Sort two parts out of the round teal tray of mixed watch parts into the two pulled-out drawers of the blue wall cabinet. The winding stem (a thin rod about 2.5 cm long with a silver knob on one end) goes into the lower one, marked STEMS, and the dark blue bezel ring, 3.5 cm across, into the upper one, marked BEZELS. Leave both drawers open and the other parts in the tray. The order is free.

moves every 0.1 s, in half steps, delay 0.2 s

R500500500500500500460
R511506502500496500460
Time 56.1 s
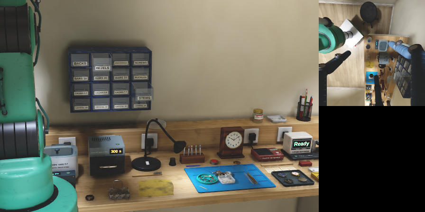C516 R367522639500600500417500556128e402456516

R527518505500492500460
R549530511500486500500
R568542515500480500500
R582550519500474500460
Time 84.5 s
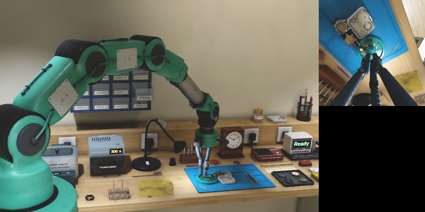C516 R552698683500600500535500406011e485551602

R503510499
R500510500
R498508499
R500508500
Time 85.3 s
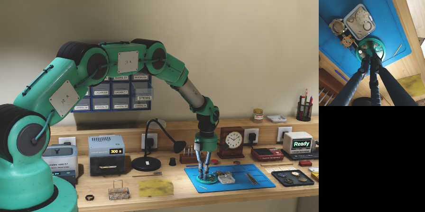C516 R552703683500600500535500406011e486554603

hold
hold
R500500500
hold
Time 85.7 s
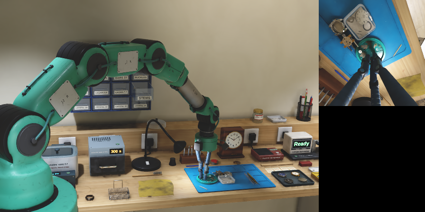C516 R552703683500600500535500406011e486554603

hold
hold
hold
R500500500500500500494
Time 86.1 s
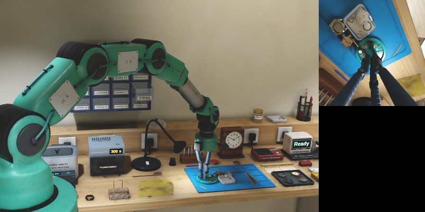C516 R552703683500600500535500406011e486554603

R500500500500500500494
R500500500500500500494
hold
R500500500500500500495
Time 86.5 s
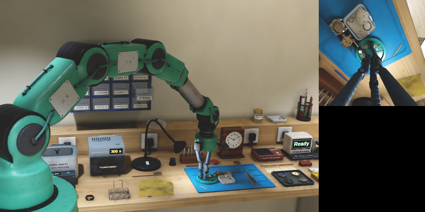C516 R552703683500600500535500406002e486554603

hold
R500498500
R500494500
R500486500
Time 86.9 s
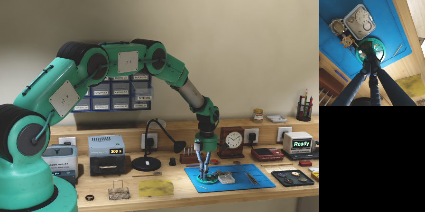C516 R552703683500600500535500406002e486554603

R500474500
R500466500
R500462500
R498464499
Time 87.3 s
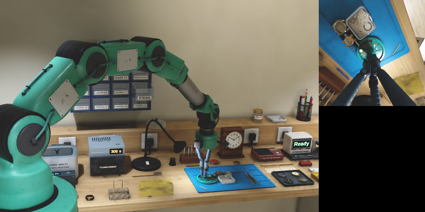C516 R552698683500600500535500406002e485551602

R500470500
R500480500
hold
R500496500
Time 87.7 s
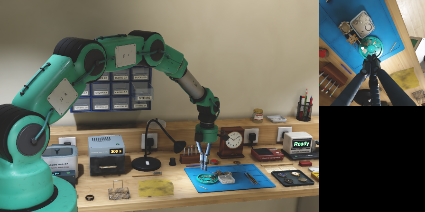C516 R552692683500600500535500406002e485547601

hold
hold
R500510493500500500514
R502522485
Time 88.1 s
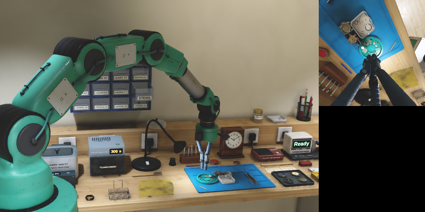C516 R552691683500600500535500406002e485547601

R504530481
R506532483
R502530485
R501528491
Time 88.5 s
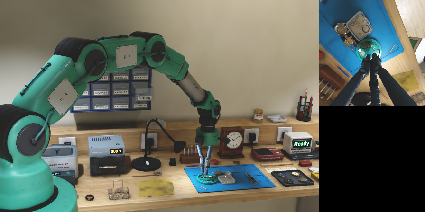C516 R553697680500600500535500406016e486549600

R501518498
R500512500
R503504499
R503500499
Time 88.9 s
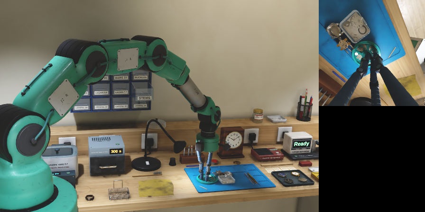C516 R553702679500600500535500406016e487552601

R505500499
R507500500
hold
R504500500
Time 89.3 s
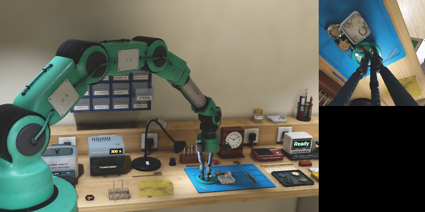C516 R554702678500600500535500406016e487552601

R504500500
R504500500
R504500500
R504500500
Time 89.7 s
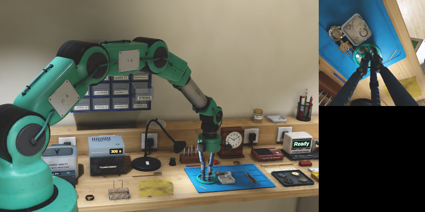C516 R555702679500600500535500406016e488553600

R504496500
R502492501
R500482500
R497476501500502500496
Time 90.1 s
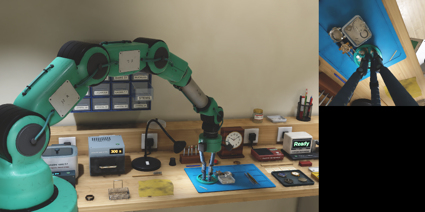C516 R556701679500600500535500406016e488553600

R487472506500510500500
R473472509500520500500
R468476511500524500500
R470482510500524500500
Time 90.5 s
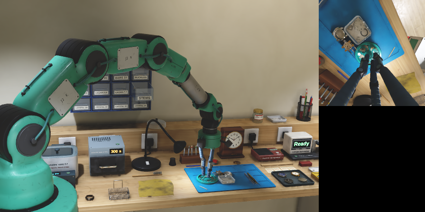C516 R553696680500600500528500404012e486548600

R482490506500526500500
R493492503500524500500
R500494500499514502500
hold
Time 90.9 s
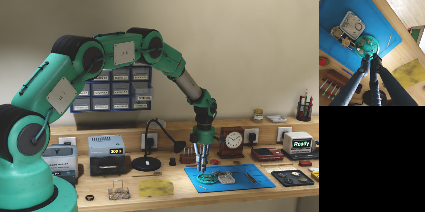C516 R549693681500600500510500400012e483545601

hold
R498500499500500500500
hold
hold
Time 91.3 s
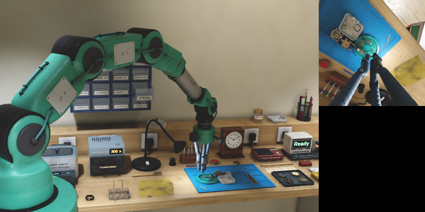C516 R549693681500600500508500400012e483545601

hold
R503502499500502500500
R503506499500506500500
R501508498500506500500
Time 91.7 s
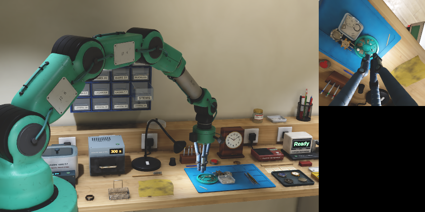C516 R549693681500600500507500400012e483545601

R502508497500506500500
R502508497500506500500
R504508498500506500500
R501508498500506500500
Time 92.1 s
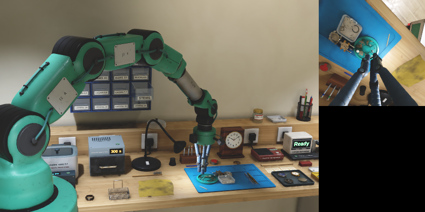C516 R550695681500600500502500400012e484546601

R501506498501506498500
R502506497501504498500
R504506498500504500500
R503508499500506500500
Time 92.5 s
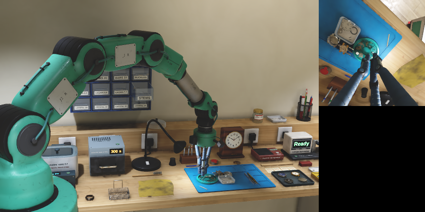C516 R550697680500600500498500400012e484547601

R503508499500506500500
R501508498500506500500
R502508497500506500500
R499508497500504500500
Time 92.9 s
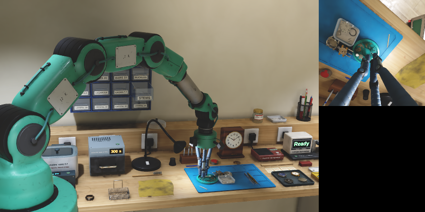C516 R551698680500600500494500400012e485549601

R501508498500502500500
R501508498
R501508498
R500506500
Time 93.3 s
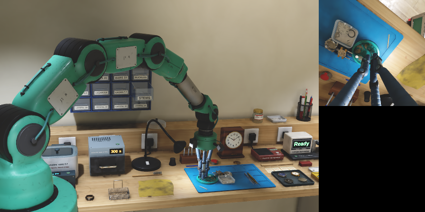C516 R551701680500600500492500400012e485550601

R500508500
R500508500
R500508500
R500508500
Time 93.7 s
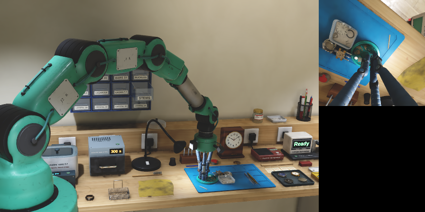C516 R551702679500600500492500400012e486551601

R500500500
hold
hold
hold
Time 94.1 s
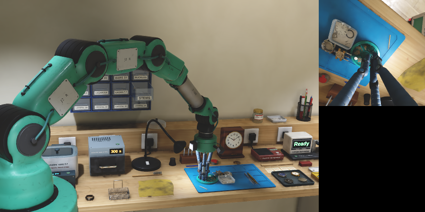C516 R551703680500600500492500400012e486551601

hold
hold
hold
hold
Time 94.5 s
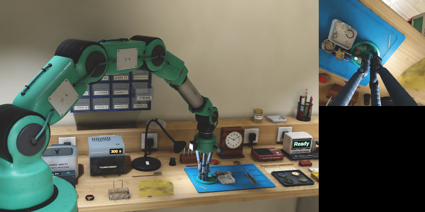C516 R551703679500600500492500400012e486551601

R500500500500500500488
hold
hold
hold
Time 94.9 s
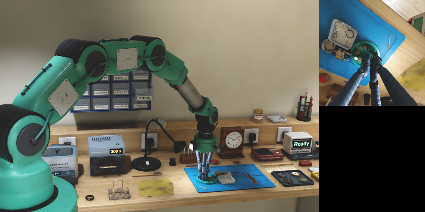C516 R551703679500600500492500400012e486551601

hold
hold
hold
R500494500
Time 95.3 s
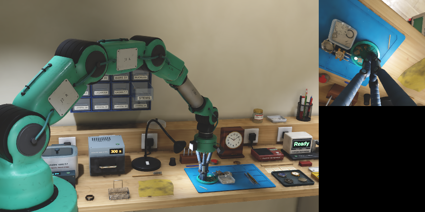C516 R551703680500600500492500400003e486552601

R500486500
R500474500
R500466500
R500462500
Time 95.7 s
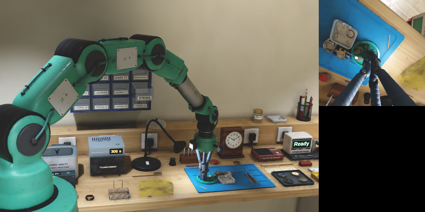C516 R551700680500600500492500400003e485549601

R498464499
R500470500
R500482500
R500492500
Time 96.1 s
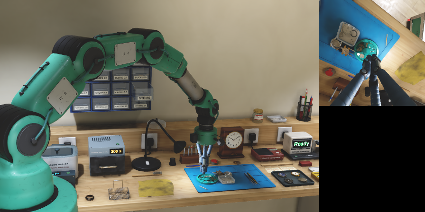C516 R551692680500600500492500400003e484544600

hold
hold
hold
hold
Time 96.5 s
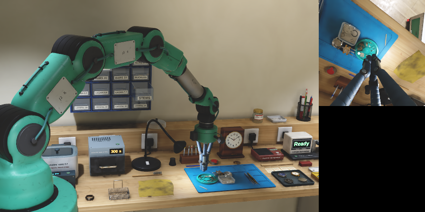C516 R551691680500600500492500400003e484544600

hold
hold
hold
hold
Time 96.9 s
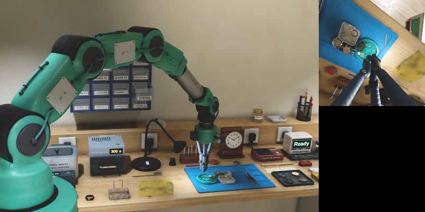C516 R551692680500600500492500400003e484544600

hold
hold
hold
hold
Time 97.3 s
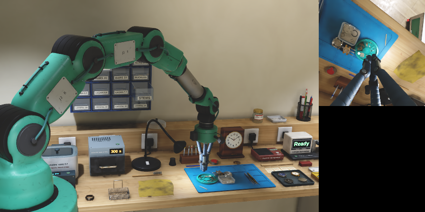C516 R551692680500600500492500400003e484544600

hold
hold
hold
hold
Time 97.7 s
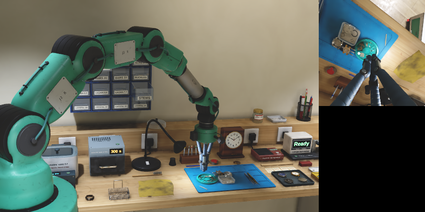C516 R551692680500600500492500400003e484544600

hold
hold
hold
hold
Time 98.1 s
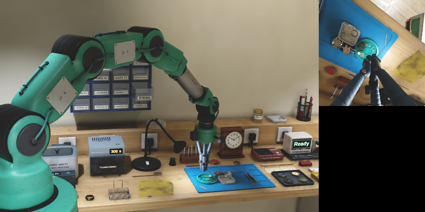C516 R551692680500600500492500400003e484544600

hold
hold
hold
hold
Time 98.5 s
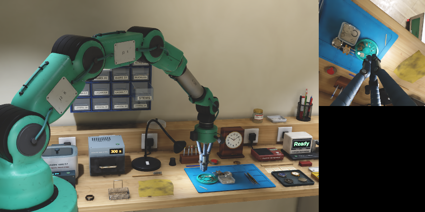C516 R551692680500600500492500400003e484544600

hold
R501476498
R503448499
R504418500
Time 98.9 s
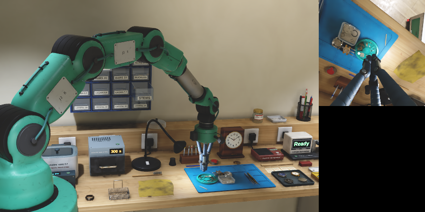C516 R551690679500600500492500400003e484543599

R504408498
R503394499
R499388502
R492386509
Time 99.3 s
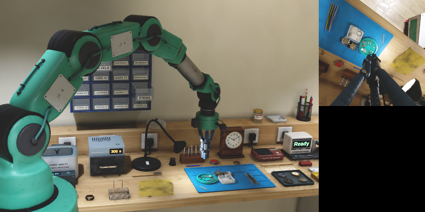C516 R552671679501600501492501400003e481531595

R483392516
R474392524
R465396530
R456404539502500501500
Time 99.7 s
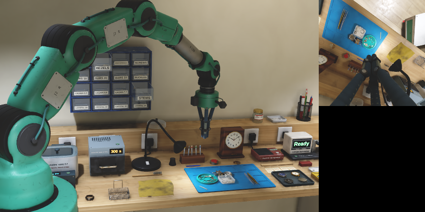C516 R549647682501600500492500400003e476519592

R446412542
R439420550503500502500
R434428556
R428436557503500502500
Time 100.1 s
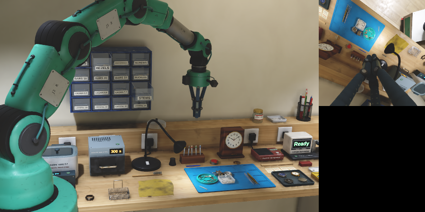C516 R538628692500600502492502400003e467510592

R427438559
R424440559503500502500
R425444562
R426442560503500502500
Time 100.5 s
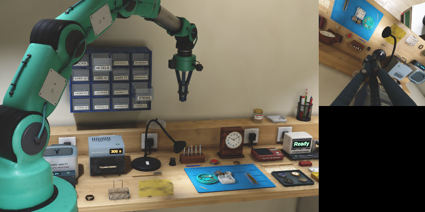C516 R522614704500600504492504400003e459507596

R424440559
R423442558503500502500
R425442562
R423448561503500502500
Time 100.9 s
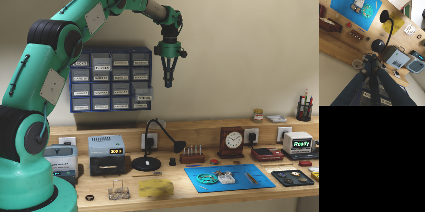C516 R505601717499600506492506401003e451505600

R422458563
R423492561503500502500
R429532555
R450574540
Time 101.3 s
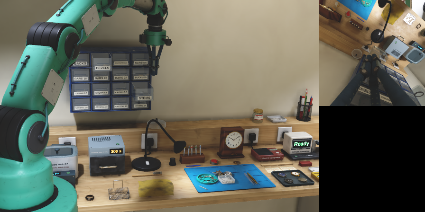C516 R488593731499600507492507401003e444508607

R472596523
R487596511
R492582505
R495562501503500499500
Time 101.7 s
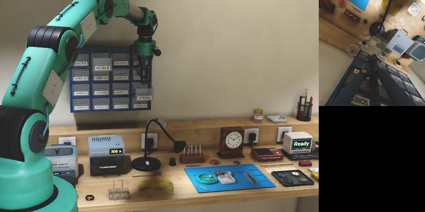C516 R481612737498600508492507401003e442516612

R497540501
R499520502
R500512500
hold
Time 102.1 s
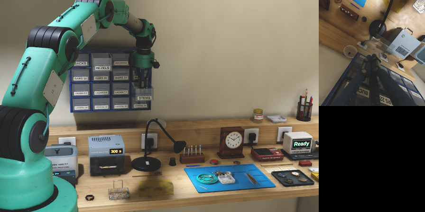C516 R480621737498600509492509401003e441518613

hold
hold
hold
R500500500500500500510
